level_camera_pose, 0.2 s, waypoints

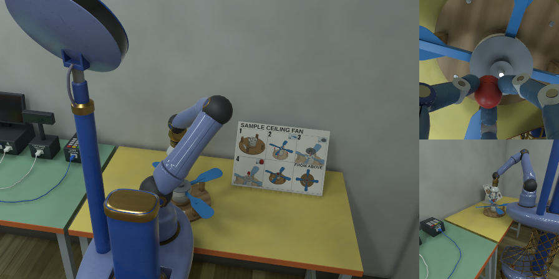R -93 1052 1364, -1 100 6, 36 6 -93, 23, tips 0 -20 146, 16 10 146, -18 10 146. Base. Camera 1210, 2 54 84, 100 -4 0
R477763591499600506536506407023t500500500i500500500m500500500 B500500500

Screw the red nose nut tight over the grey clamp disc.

R480767589500600500542500409009t500513494i484490491m517490492
